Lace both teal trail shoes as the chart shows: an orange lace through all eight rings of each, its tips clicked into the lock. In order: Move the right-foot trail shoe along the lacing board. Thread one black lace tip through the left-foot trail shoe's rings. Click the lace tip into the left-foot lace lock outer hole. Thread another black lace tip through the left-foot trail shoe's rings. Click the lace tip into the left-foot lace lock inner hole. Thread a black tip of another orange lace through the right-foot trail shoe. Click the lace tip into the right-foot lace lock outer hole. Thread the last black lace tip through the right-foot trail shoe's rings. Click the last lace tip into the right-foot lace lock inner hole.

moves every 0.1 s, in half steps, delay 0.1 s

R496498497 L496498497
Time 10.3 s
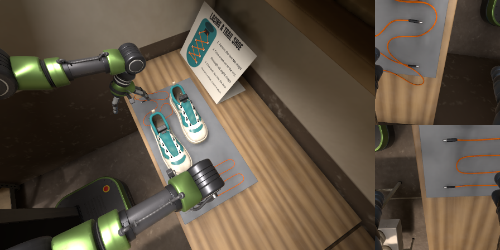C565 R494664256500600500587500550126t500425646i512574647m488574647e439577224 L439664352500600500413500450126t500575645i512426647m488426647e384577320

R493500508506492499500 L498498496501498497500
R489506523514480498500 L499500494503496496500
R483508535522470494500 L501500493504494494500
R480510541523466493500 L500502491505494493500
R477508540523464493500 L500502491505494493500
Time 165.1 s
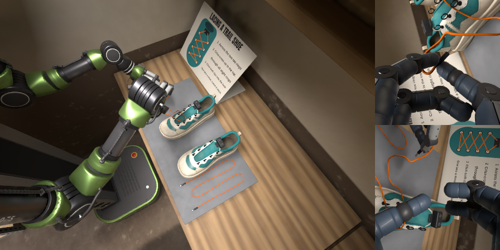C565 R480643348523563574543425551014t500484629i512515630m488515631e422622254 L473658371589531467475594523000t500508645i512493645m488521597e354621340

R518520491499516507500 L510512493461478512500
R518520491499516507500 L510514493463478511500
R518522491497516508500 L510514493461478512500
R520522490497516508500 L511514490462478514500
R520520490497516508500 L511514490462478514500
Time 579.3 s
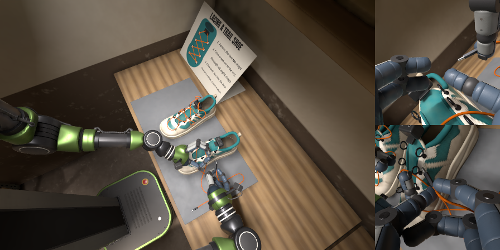C565 R526669278504561579578547460000t500492645i512504644m488479597e457622205 L521663295599487494505573432014t500516630i512485631m488484630e387622299

R493516503498492486500 L487496533485516538500
R495514504496492487500 L488498530490512540500
R496512506498492486500 L489498528496510542500
R496512506498492486500 L492498524499508545500
R495510507498492486500 L493500521504506545500
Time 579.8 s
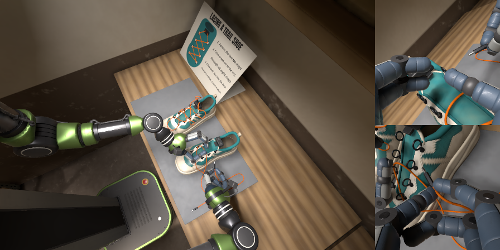C565 R526672279506561579584539463000t500492645i512504644m488479597e457622205 L519663300598513485480566428014t500516630i512485631m488484630e388622298

R495510507498492486500 L493500519508504545500
R495508509498492487500 L494502516510502544500
R497508508498492487500 L495502513512500543500
R497506508498492487500 L496504511515500544500
R498504510498490487500 L499506507516500543500
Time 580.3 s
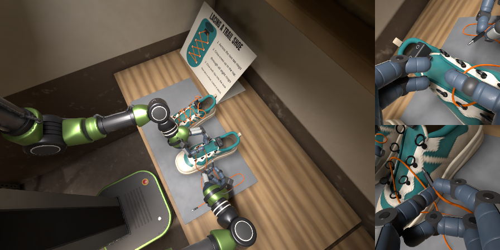C565 R525674281507562578590530468000t500492645i512504644m488479597e458622205 L518665304588545484458560432014t500516630i512485631m488484630e393622299

R496502511498490487500 L502508504518498542500
R497500512498490487500 L505512497520498541500
R497500512498490487500 L506516495520496541500
R498498514500490487500 L506516490522496541500
R497498512501492488500 L506516490520496537500
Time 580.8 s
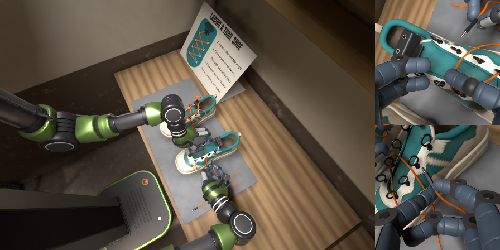C565 R525675284507562578594521474000t500492645i512504644m488479597e459621206 L518668304570571494441553439014t500516630i512485631m488484630e404622302

R497500508500494491500 L505510491515498526500
hold
R498498501
hold
hold
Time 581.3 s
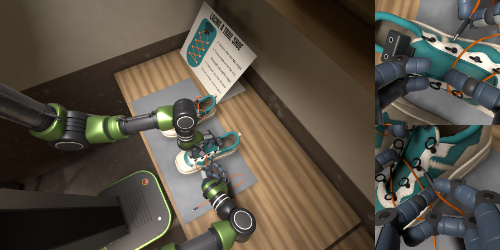C565 R525675285508562578596517478000t500492645i512504644m488479597e460621207 L519670303559581501434549442014t500516630i512485631m488484630e412621302

R495498503502498499500
R492498506 L497498499
R490498511504496498500
R492496515502498499500 L496498500
R493496517
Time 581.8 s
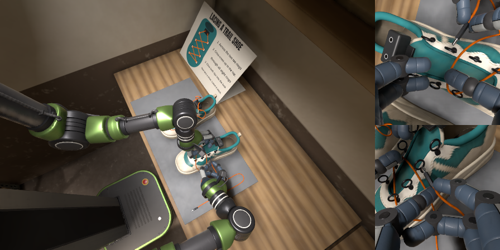C565 R524675287507560579596516479000t500492645i512504644m488479597e460621207 L519670303559581501434549442014t500516630i512485631m488484630e412621302

R493496519
R492496520504500500500 L496500500
R493498517510502502500
R494498514517504503500 L495498498
R494500512521504503500
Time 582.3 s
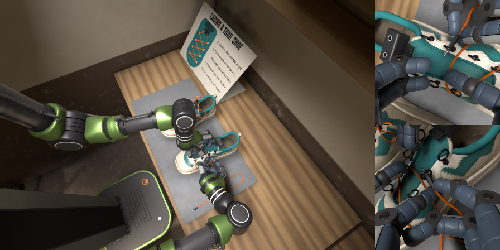C565 R523674290507558581596518479000t500492645i512504644m488479597e460621208 L519670303559581501434549442014t500516630i512485631m488484630e412621302

R495500509519504502500
hold
hold
hold
L504504494500496504500
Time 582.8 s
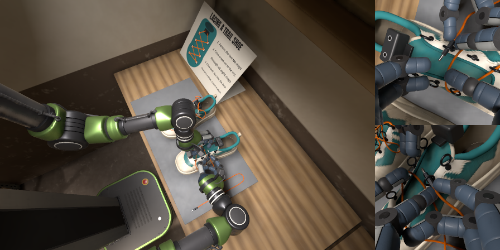C565 R522674292508550586596521479000t500492645i512504644m488479597e460621208 L518670303559581501434549442014t500516630i512485631m488484630e411621302

L507508488502494508500
L511510486
L509510491
L507510497
L505510497
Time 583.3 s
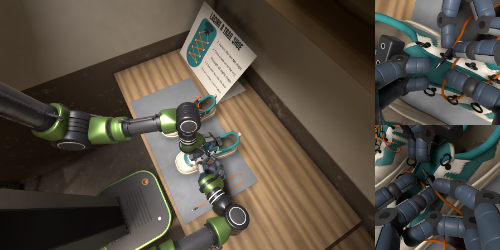C565 R522674292508550586596521479000t500492645i512504644m488479597e460621208 L520672301556583503434547441014t500516630i512485631m488484630e415621302

hold
hold
hold
Lt500496500i500505500m500504500
Lt500495500m500505500
Lt500495500i500505500m500505500
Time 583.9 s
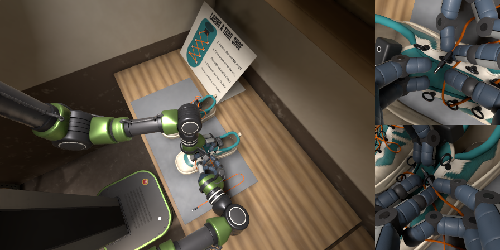C565 R522674292508550586596521479000t500492645i512504644m488479597e460621208 L521673301556583503434547441011t500514630i512487631m488486631e415621302

Lt500495500i500506500m500505500
Lt500495500i500506500m500505500
Lt500495500i500506500m500505500
Lt500495500i500506500m500505500
Lt500495500i500501499m500505500
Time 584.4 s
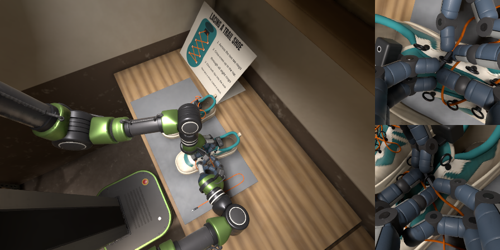C565 R522674292508550586596521479000t500492645i512504644m488479597e460621208 L521673301556583503434547441000t500507630i512494632m488493631e415621302

Lt500499500i500502499m500501500
Lt500497497i500505496m500501498
Lt500495495i500507496m500503497
Lt500493494i500508495m500505496
Rt500496501i500505501 Lt500495496i500506496m500503498
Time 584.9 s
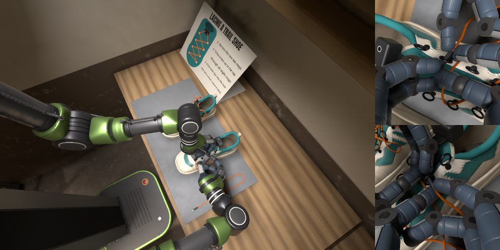C565 R522674292508550586596521479000t500492645i512504644m488479597e460621208 L521673301556583503434547441000t500505629i512495631m488496630e415621302

Rt500494501i500503500 Lt500498499i500505498m500501500
Rt500494501i500503500
Rt500495501i500504501
Ri500505501
Rt500501500i500505501
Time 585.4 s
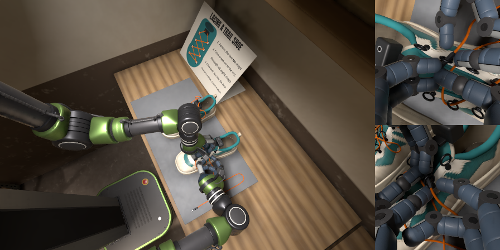C565 R522674292508550586596521479000t500485646i512509645m488479597e460621208 L521673301556583503434547441000t500505629i512495632m488496630e415621302

Rt500503499i500505501
Rt500505499i500505501
Rt500506499i500505501
Rt500506499i500504501
Rt500505499
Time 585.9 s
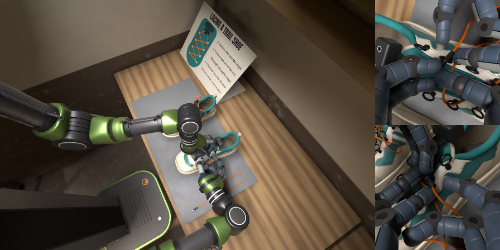C565 R522674292508550586596521479000t500491645i512516646m488479597e460621208 L521673301556583503434547441000t500505629i512495632m488496630e415621302

Rt500503499
Rt500500499
Rt500496500
Rt500493501 L498500501503500501500
R497498499t500491502 L498498505510500502500
